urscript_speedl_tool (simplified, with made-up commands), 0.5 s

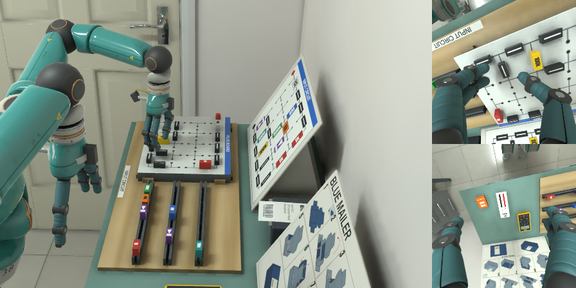R -229 626 808, 0 100 0, 16 0 99, 126, tips 0 -75 146, 12 74 147, -12 74 147. L -142 840 1405, -2 100 -3, 42 3 91, 45, tips 0 31 145, 12 -31 147, -12 -31 146. Base. Camera 931, 1 52 85, 100 -2 0

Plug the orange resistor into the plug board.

right: speedl(in_tool([0.000, 0.000, 0.000, 0.00, 0.00, 0.00]), a=5)
right: rq_move(0)
right: set_thumb([0.000, 0.000, 0.000])
right: set_index([0.000, 0.000, 0.000])
right: set_middle([0.000, 0.000, 0.000])
left: speedl(in_tool([-0.054, -0.139, 0.005, -0.03, 0.03, 0.74]), a=5)
left: rq_move(164)
left: set_thumb([0.000, 0.000, 0.000])
left: set_index([0.000, 0.000, 0.000])
left: set_middle([0.000, 0.000, 0.000])
set_base([0.000, 0.000, 0.000])
